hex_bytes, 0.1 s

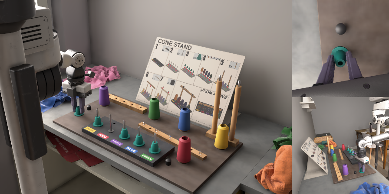R -274 652 1247, 0 100 0, 91 0 -42, 25. Base. Camera 687, 0 43 90, 100 -1 0

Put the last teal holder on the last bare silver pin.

8008007A6800800800D1B800800800
